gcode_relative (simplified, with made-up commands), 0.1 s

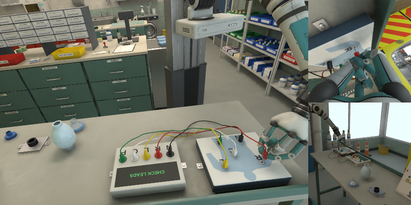R 723 -203 921, 0 -65 -76, 1 -76 65, 24, tips 0 32 90, 9 -1 141, -3 -11 124, 8 -14 107, -14 -2 144. Base. Camera 933 -630 1381, -79 27 -54, 38 92 -10

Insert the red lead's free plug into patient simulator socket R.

G91 G1 X1.0 Y0.1 Z-4.4 A0.1 B-0.2 C-0.1 S29.4
